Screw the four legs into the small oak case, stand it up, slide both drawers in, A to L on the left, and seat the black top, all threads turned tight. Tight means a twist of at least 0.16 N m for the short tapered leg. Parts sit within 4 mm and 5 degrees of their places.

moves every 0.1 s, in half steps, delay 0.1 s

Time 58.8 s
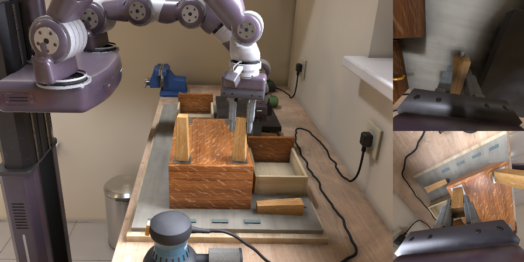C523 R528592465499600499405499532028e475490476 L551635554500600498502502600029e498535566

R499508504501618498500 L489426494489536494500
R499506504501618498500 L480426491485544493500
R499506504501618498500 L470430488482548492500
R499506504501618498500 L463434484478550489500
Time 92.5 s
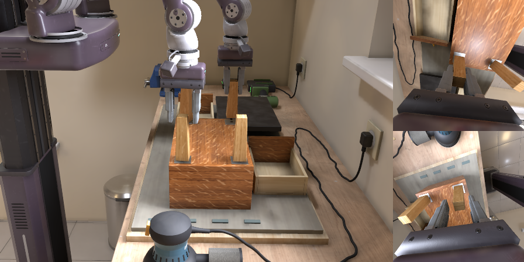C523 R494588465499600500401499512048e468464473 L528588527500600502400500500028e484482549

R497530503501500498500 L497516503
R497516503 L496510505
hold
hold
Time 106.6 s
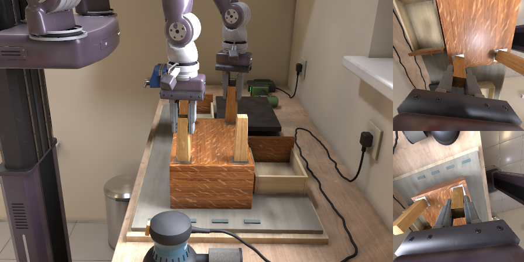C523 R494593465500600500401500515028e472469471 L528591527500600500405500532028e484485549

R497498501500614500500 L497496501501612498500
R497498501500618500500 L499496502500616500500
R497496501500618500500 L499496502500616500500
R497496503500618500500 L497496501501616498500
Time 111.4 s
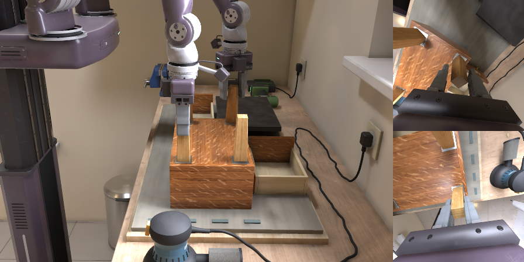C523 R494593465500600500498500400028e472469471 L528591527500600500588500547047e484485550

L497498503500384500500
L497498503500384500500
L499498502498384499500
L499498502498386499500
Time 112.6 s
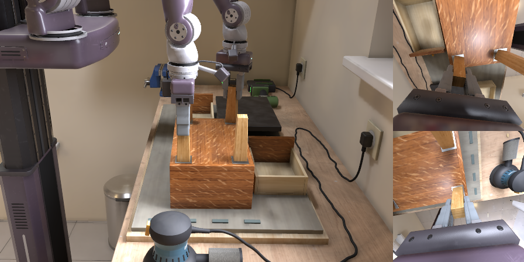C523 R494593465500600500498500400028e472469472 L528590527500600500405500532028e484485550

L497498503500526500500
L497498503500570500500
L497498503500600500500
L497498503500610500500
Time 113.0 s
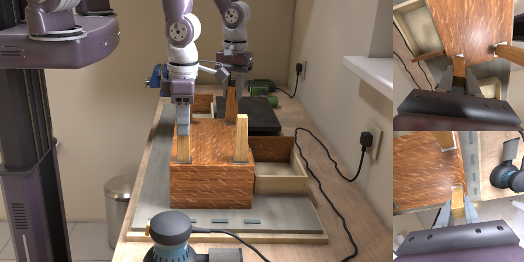C523 R494593465500600500498500400028e472469472 L528590527500600500421500561028e484485550

L497498503500612500500
L497498503500614500500
L497498501500612500500
L497498501500612500500
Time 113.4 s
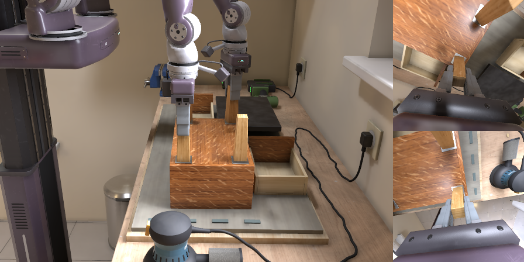C523 R494593465500600500498500400028e472469472 L528591527500600500481500598028e484485550

L497498501500612500500
L497498501500612500500
L497498501500614500500
L497498501500614500500
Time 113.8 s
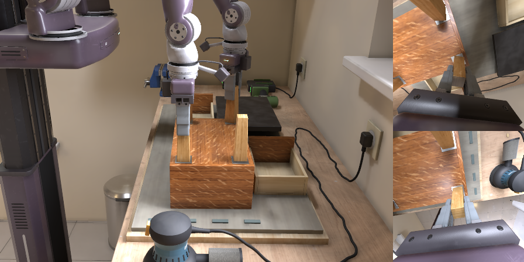C523 R494593465500600500498500400028e472469471 L528591527500600500560500580028e484485550

L497498501498612499500
L497498501498612499500
L497498501500612500500
L497498501500612500500
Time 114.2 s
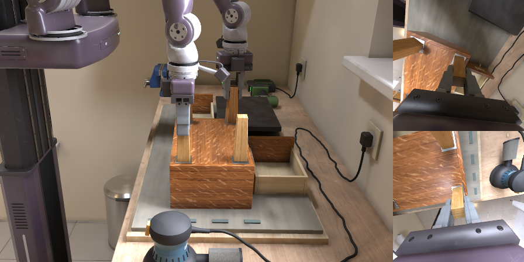C523 R494593465500600500498500400028e472469472 L528591528500600500600500509028e484485550

L496498501498612499500
L496498501498612499500
L496498501498612499500
L496498501498614499500
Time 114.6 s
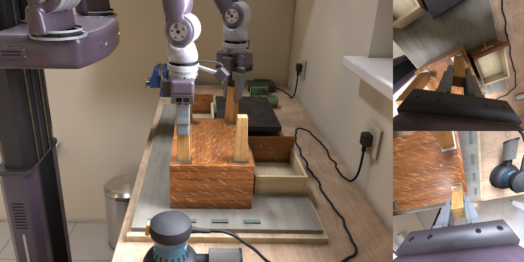C523 R494593465500600500498500400028e472469471 L528591528500600500574500432028e484485550

L496498501498598499500
L496498501498572499500
L496498501498544499500
L496498501498520499500
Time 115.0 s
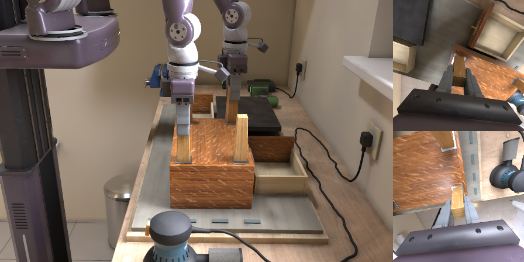C523 R494593465500600500498500400028e472469472 L528591527500600501513501401028e484485550

hold
hold
L496498501498508499500
L496498501498516499500
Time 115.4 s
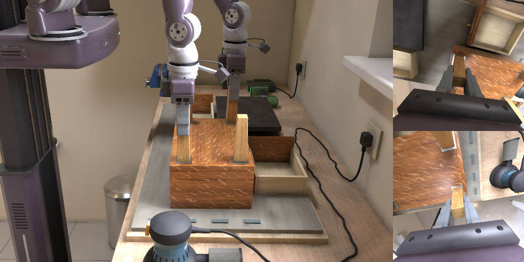C523 R494593465500600500498500400028e472469471 L528591527500600500505500400028e484485550

hold
L496498501498506499500
hold
hold
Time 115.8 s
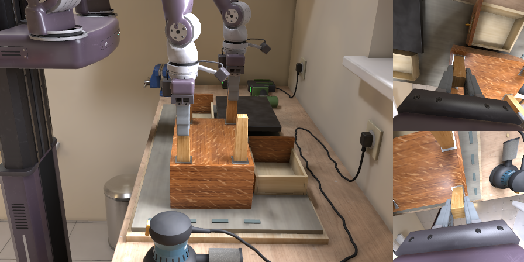C523 R494593465500600500498500400028e472469471 L528591527500600500499500400028e484485550

R497496501501504498519 L495498503500504500519
hold
R497498503500502500500 L497496501
R497498503
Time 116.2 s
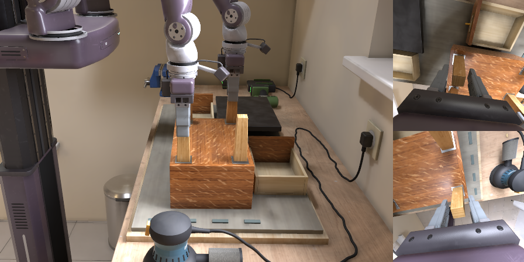C523 R494593465501600500497500400047e472468471 L528591527500600500498500400047e484485550

R497496503500496500500 L499496502500496500500
R497486503500476500500 L499486502500476500500
R497474501500452500500 L497472501498450499500
R497462501500426500500 L497456503498424499500
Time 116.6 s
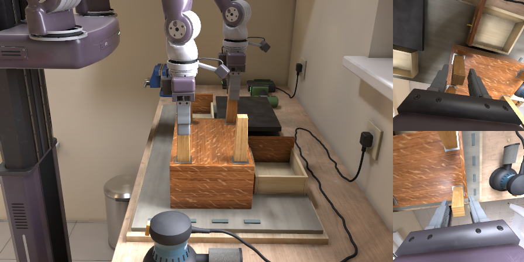C523 R494590465500600500515500401047e471466472 L528588527500600500516500401047e483483550

R497452503499406502500 L494448505500404500500
R506448502499398502500 L480450502502396501500
R516452501500396500500 L466462502500394500500
R535466501500396500500 L449478501499394502500
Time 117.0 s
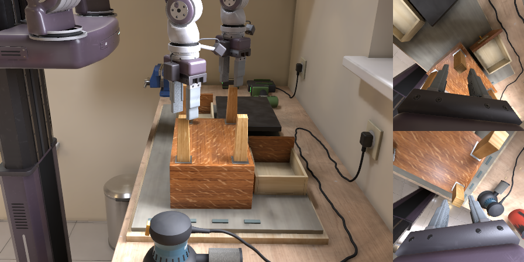C523 R495582465500600500570500429047e467461473 L525579527501600500572500430047e480477551

R552478502500396500500 L437492501499394502500
R558486502499396502500 L432500502499394502500
R559486500500396500500 L432502504499394502500
R558486502500396500500 L432500504499392502500
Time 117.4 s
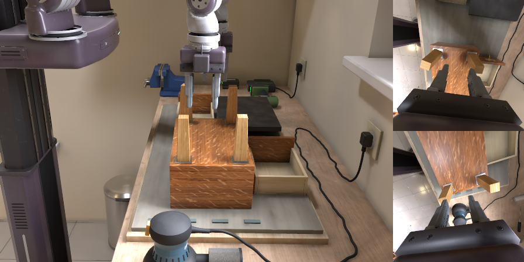C523 R506577465499600500600501498047e468460474 L512578527501600500600499502047e473470551

R558486502500396500500 L430498501499392502500
R558492502500396500500 L435498500499394502500
R556500501500396500500 L444500503499398502500
R548512501501396498500 L457500503499414502500
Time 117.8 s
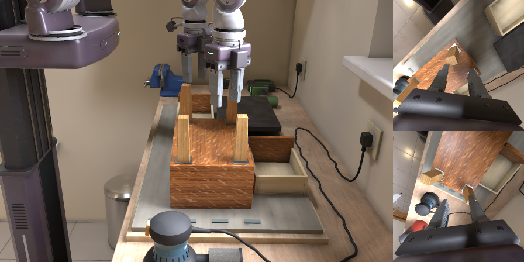C523 R519576465499600500573501569047e474464475 L499578527501600500569500572047e466465550

R539518502501398498500 L470500503499434502500
R527518502499414497500 L483500501499464502500
R514514502498436499500
R506508502500466500500 L497498503500498500500
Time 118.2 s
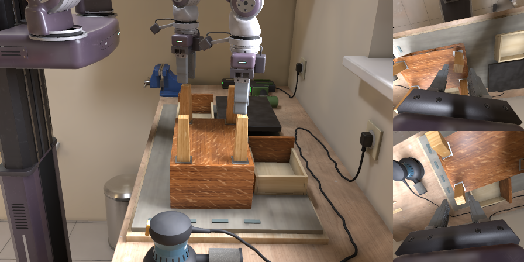C523 R527580465500600500513500599047e480470475 L494578527500600500535500594047e463463550

hold
hold
hold
hold
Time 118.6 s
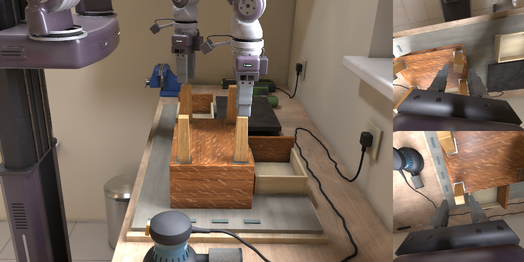C523 R528581465499600500503500600047e481471474 L494578528500600500535500594047e463463550

hold
R496498501 L499500502
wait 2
R497496503
hold
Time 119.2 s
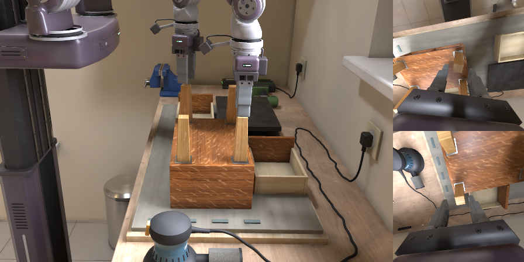C523 R528581464500600500504500600047e481471474 L494578528500600500535500594047e463463550

R499500504498498499500 L497502503
R501514504 L495516503
R500530506501498498500 L495532503
R500540506501498498500 L497542503
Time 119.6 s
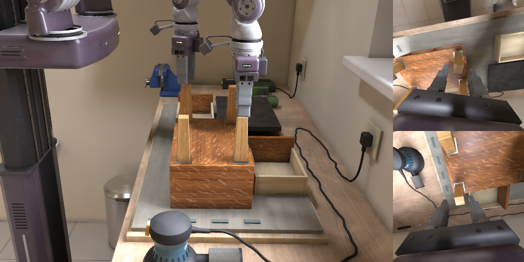C523 R528582465500600500503500600047e481472475 L494580528500600500535500594047e464464550

R499542504 L497544501500500500500
R497540503 L497540501
R497532501 L497532503
R497516503 L497518503
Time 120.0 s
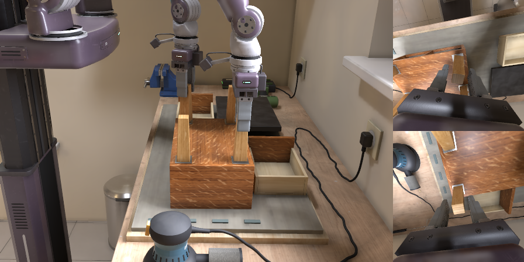C523 R528592465500600500502500600047e485479474 L494590527500600500535500594047e468472546

R497504503500500500460 L495504503500500500460
R497498503500500500460 L497498501500500500460
R497496501500500500465 L497498501500500500471
hold
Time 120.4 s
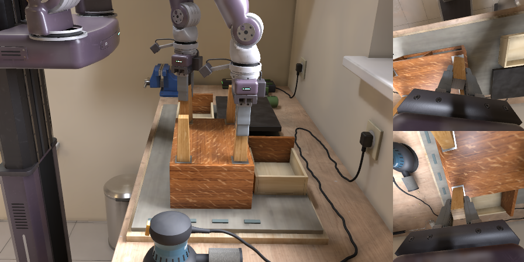C523 R528594465500600500502500600028e485480474 L494592528500600500535500594028e469473546

R497496501498506499500 L497498501500506500500
R497496501498544499500 L497498501500544500500
R497496501501584498500 L497498501500586500500
R497496501501602498500 L497498501500606500500
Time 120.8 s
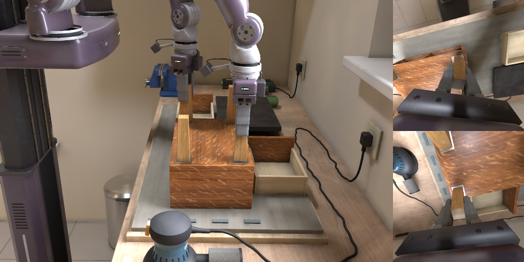C523 R528594465500600500515500599028e485480474 L494592528500600500547500588028e469473546

R499496502499606497500 L497498501500610500500
R499496502499606497500 L497498501500610500500
R499496502499606497500 L497498501500610500500
R499496502499608497500 L497498501500610500500
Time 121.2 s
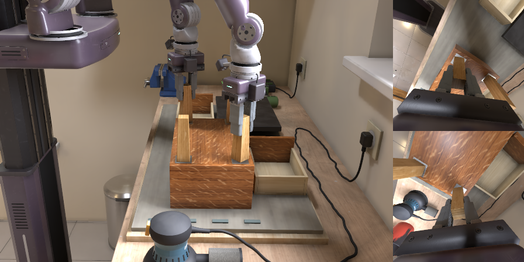C523 R528594465499600500580501560028e485480474 L494592528500600501596500528028e469473546

R499496502499608497500 L496498501500610500500
R499496502499606497500 L496498501500610500500
R499496502499606497500 L496498501498610499500
R499496502498606499500 L497498501498610499500
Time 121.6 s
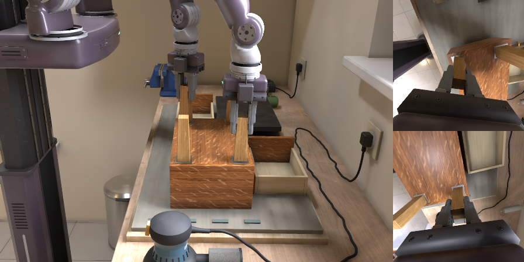C523 R528594465499600500599501485028e485480474 L494592528500600501586500449028e469473546

R499496502498608499500 L497498503500610500500
R497496501498608499500 L495498503500610500500
R497496501498606499500 L495498503498610499500
R499496502498606499500 L495496503498610499500
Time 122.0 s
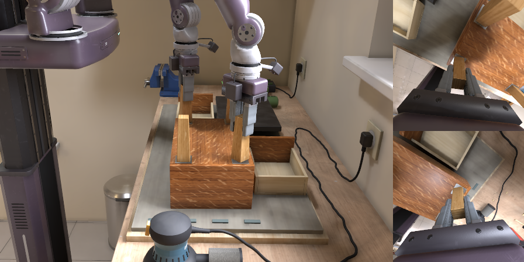C523 R528594465499600501559501419028e485480474 L494592527500600500522500402028e469473546

R499496502498600499500 L494496505500604500500
R499496502498564499500 L494496505498566499500
hold
L496496505500504500500
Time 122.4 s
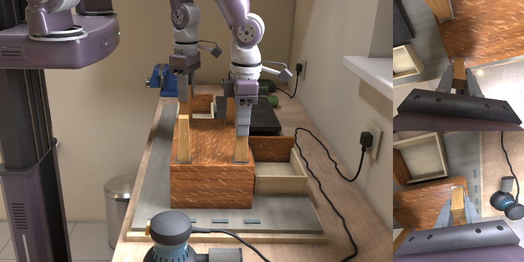C523 R528594465499600501497501400028e485480474 L494592527500600500455500411028e469473546

hold
hold
R497496501498500499519 L496496505500498500519
hold
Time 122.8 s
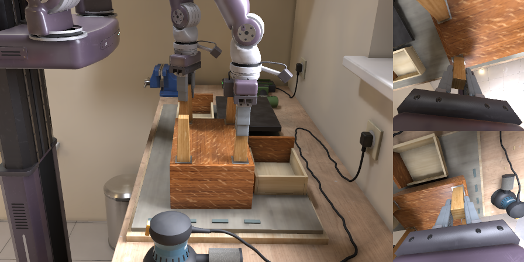C523 R528594465499600501495501400028e485480474 L494592527500600500453500412028e469473546

hold
L497498503
R497498501500492500500 L497500501500492500500
R497498501500452500500 L497500501500452500500
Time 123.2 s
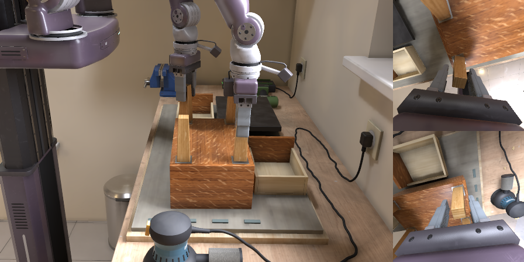C523 R528593466499600500495500400047e485480474 L494591528500600500454500411047e469472546

R497498501500410500500 L497498501500410500500
R497498503500388500500 L497498501500388500500
R497498503500384500500 L497498503500384500500
R497498501500384500500 L499498504500384500500
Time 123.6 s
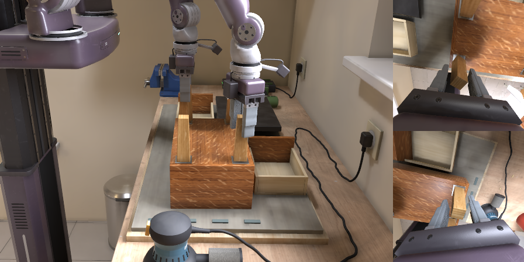C523 R528594465499600500549500413047e485480474 L494592527500600500507500400047e469473546

R497496501500384500500 L499498502500386500500
R497496501500386500500 L497498501500386500500
R497498501500386500500 L497498501500384500500
R497498501500384500500 L497498503500384500500
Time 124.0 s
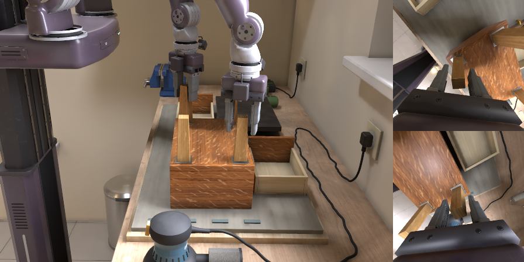C523 R528593465500600500598500479047e485480474 L494592528500600500580500440047e469473546

R499498504497384501500 L497498503500384500500
R499498504497384501500 L497498501500384500500
R497498503500386500500 L497498501500386500500
R497498501502386501500 L497498501500386500500
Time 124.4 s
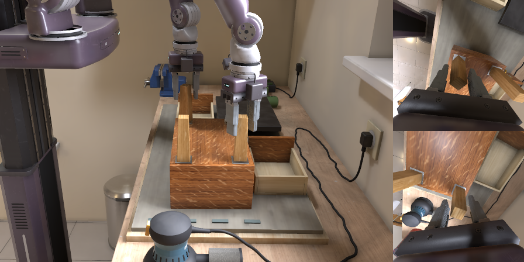C523 R528593465500600499572501569047e485480474 L494591527500600500595500532047e468473546

R497498501500384500500 L497500501500384500500
R497498501500384500500 L497500501500384500500
R499496502500384500500 L497498503500384500500
R499496502498386499500 L499498504498386499500
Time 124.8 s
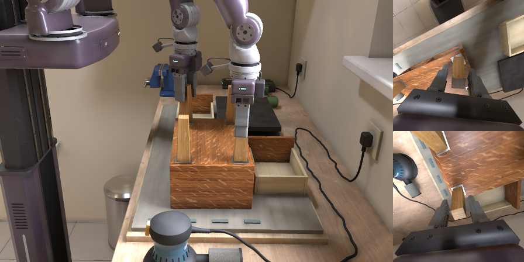C523 R528594465500600500506500600047e485480474 L494592527500600501547500588047e469473546

R497498503498386499500 L499498504498386499500
R497498503499384502500 L497498503500384500500
R497498503499384502500 L497498501500384500500
R497498501500384500500 L497498501500384500500
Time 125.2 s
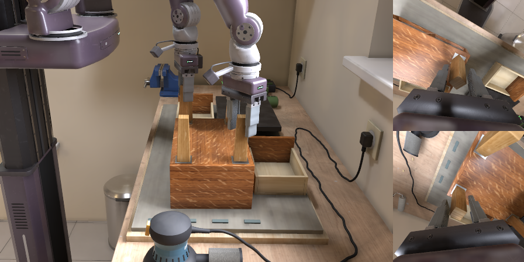C523 R528593465500600500429500570047e485480474 L494592528500600500465500594047e469473546

R497498501500392500460 L497498501498392499460
R497498501500434500460 L497498501498432499460
R497498503500476500460 L497498501500476500467
R497498503498496499490
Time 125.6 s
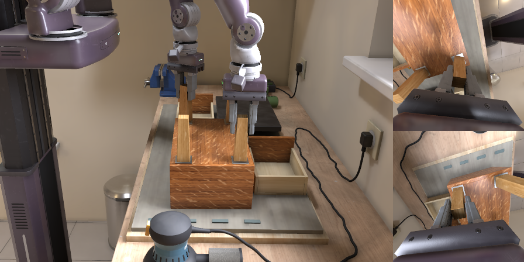C523 R528594465500600501400500505028e485480474 L494591527500600500411500546028e468473546

R497498503500508500490 L497500503500508500500
R497498503500548500490 L497500503500548500500
R499498504500592500500 L497500503500592500500
R499496504501612498500 L497500503500612500500
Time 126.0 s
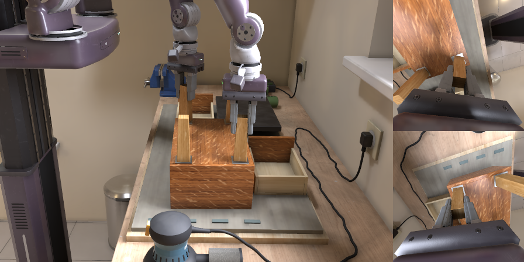C523 R528594465500600500402500518028e485480474 L494591527500600500419500558028e468472546

R499496504499614497500 L497498503500614500500
R499496502501616498500 L497498503500614500500
R499496502499616497500 L497498503500616500500
R499496502499616497500 L497498503500616500500
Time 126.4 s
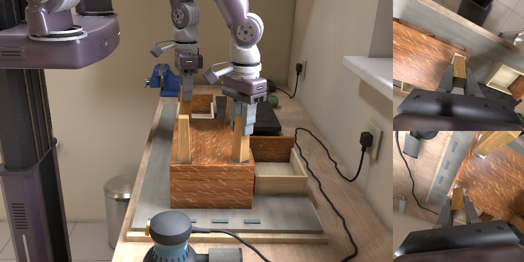C523 R528594465500600500448500586028e485480474 L494591527500600500489500599028e469473546

R499496502499614497500 L496498505500616500500
R499496502499614497500 L496498505500616500500
R499496502499616497500 L496498505500616500500
R499496502499616497500 L496498505501614498500
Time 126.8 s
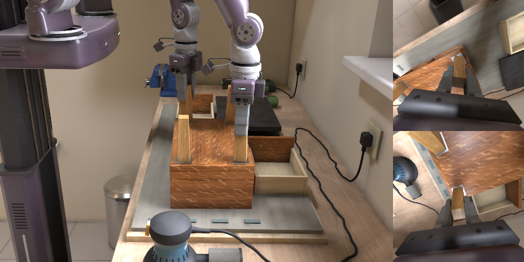C523 R528594466500600500540500591028e485480474 L494592527500600500575500566028e468473546

R499496502499614497500 L498498506501614498500
R500496500499614497500 L498498506500616500500
R498496499499616497500 L498498506500616500500
R498496499498616499500 L498498506500616500500
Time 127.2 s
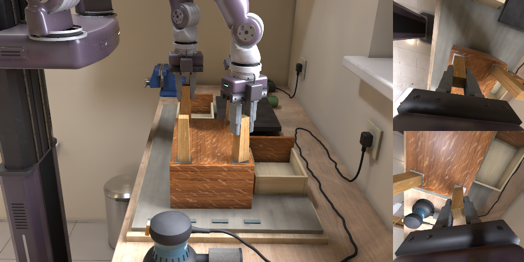C523 R528594466499600500596501530028e485480474 L494592527500600500599500486028e468473546

R498496499498616499500 L496498505500616500500
R498496499498616499500 L496498505500614500500
R498496499498616499500 L496498505500614500500
R497496501498614499500 L499498504501616498500
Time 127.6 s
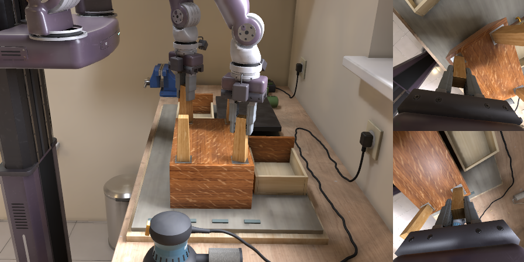C523 R528594466499600501590501456028e485481474 L494592527500600500563500423028e468473546

R497496501498614499500 L499498504500616500500
R497496501498616499500 L499498504500616500500
R497496501498608499500 L499498504498608499500
R497496501498568499500 L499498502498568499500
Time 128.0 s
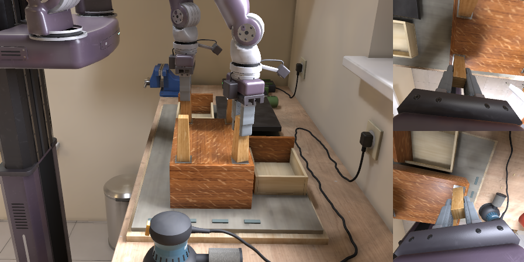C523 R528594466499600501526501403028e485481474 L494592528500600500483500401028e468473546

hold
R497496501498504499500 L497498501498504499500
hold
hold
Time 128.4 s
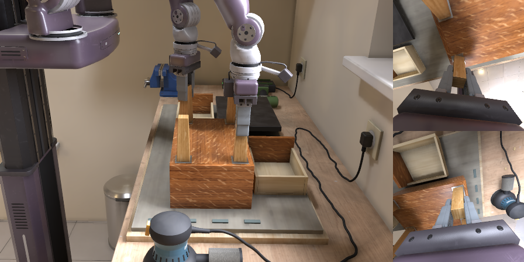C523 R528594466500600501496501400028e485481474 L494592528500600500454500411028e468473546

hold
hold
R497494501
hold
hold
R497494501498500499519 L497498501500500500519
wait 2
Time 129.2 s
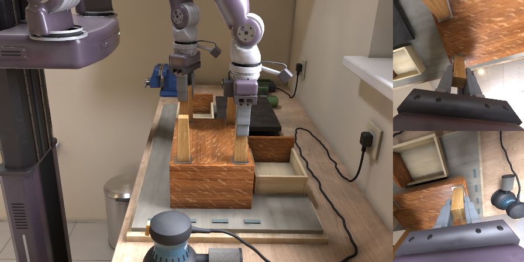C523 R528593465500600501496501400047e485480474 L494592527500600500454500411047e468473546

hold
R497498501500474500500 L499498502498474499500
R497498501500428500500 L499498502498428499500
R497498501500396500500 L497498503500396500500
